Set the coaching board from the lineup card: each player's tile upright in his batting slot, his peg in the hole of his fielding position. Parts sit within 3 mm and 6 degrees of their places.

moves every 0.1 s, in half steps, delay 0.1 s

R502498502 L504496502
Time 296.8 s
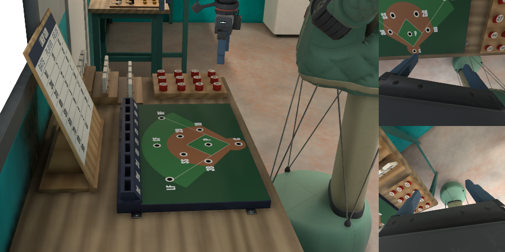C527 R482622744500600500518500598110e536586856 L530623602500600500518500598110e645542554

B500501500
B499504500
R504496500 L502498500 B499507500
B499511500
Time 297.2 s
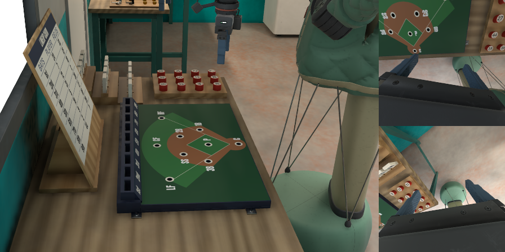C527 R482622742500600500518500598110e536586855 L530623600500600500518500598110e645542552

B498515501
B497519501
B497522501
B496525501
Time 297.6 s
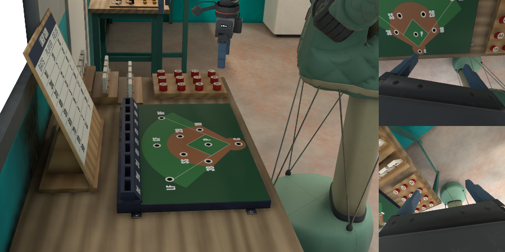C527 R482622733500600500518500598110e535586846 L530624592500600500518500598110e645542544

B496529501
B496532501
B495535501
B494539501
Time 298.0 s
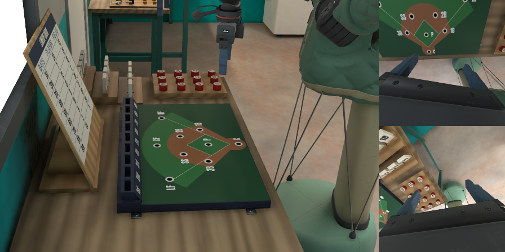C527 R481622719500600500517500598110e534586831 L530623577500600500517500598110e645542530

B494540502
B494543502
B494545502
L502496502 B493548502
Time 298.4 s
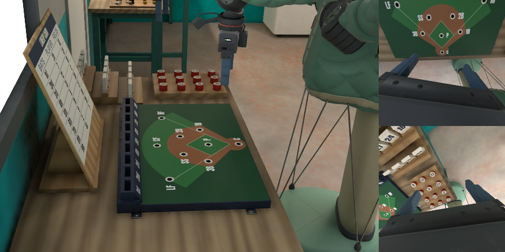C527 R481622699500600500517500599110e533586812 L530623558500600500517500599110e645542511

B493548502
B493550502
B493552502
B493552501
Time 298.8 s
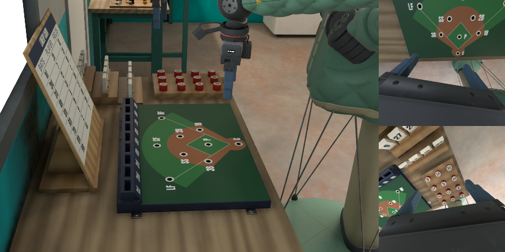C527 R480622675500600500516500599110e532586789 L530623534500600500516500599110e646542489

B492554502
B492554502
B492555502
B493553502
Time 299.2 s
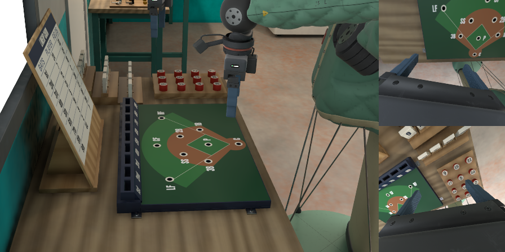C527 R480622650500600500516500599110e531586764 L530624509500600500516499599110e646542464

B493554502
B492553502
B492552502
B493550502
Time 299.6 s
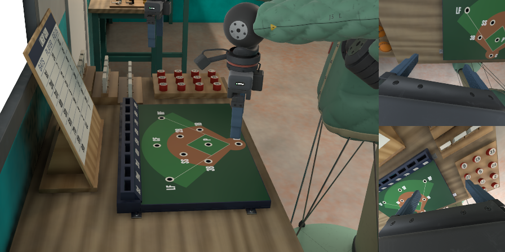C527 R479622625500600500515500599110e530586740 L531623485500600500515500599110e647542440

B493549502
B493549502
B494546502
B494544502
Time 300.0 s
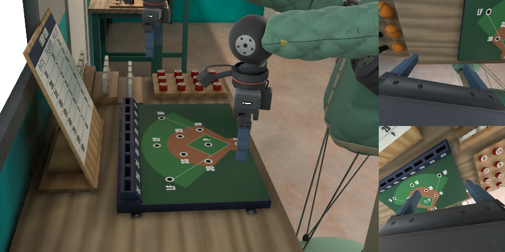C527 R479622603500600500514500599110e529586718 L531623463500600500514500599110e647542419

B494542501
B494539501
B495536501
B496533501
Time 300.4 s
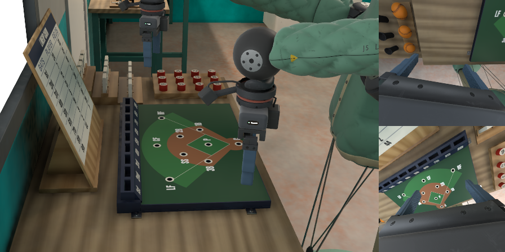C527 R479622585500600500514500599110e528586700 L532623445500600500514500599110e648542402

B496531501
B496527501
B496523501
B497519501
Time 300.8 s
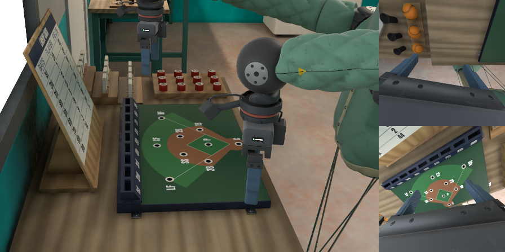C527 R479622572500600500514500599110e528586687 L532624432500600500514500599110e649542389

B498516501
B498514500
B499509500
B499505500
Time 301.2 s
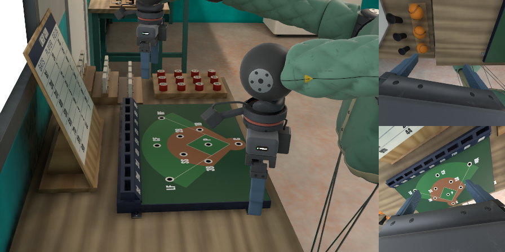C527 R479622565500600500514500599110e528586681 L532623426500600500514500599110e649542383

hold
hold
hold
hold
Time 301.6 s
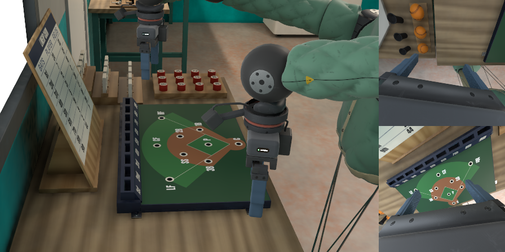C527 R479622565500600500514500599110e528586680 L532623426500600500514500599110e649542383

hold
R504490498500498506500
R508478497499494514500
R517462493498490522500
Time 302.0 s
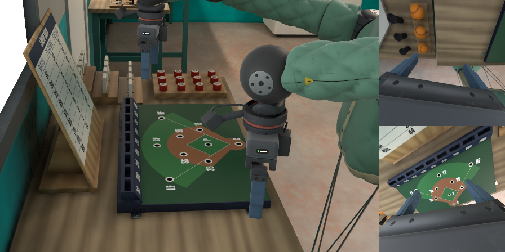C527 R479620565496600500512501599110e528585681 L532624425500600500514500599110e649542383

R523450490500488528500
R525440486500486532500
R525436484498486532500
R523442486498486530500
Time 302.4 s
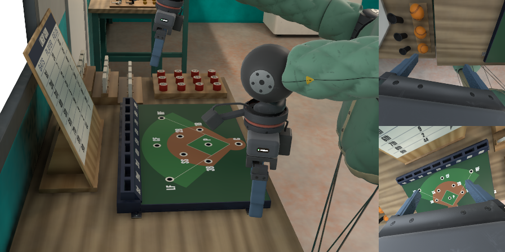C527 R484609561473596498501503600110e531577683 L532623426500600500514500599110e649542383

R521448488500486530500
R517454489500488530500
R515458491498488530500
R511466493498486530500
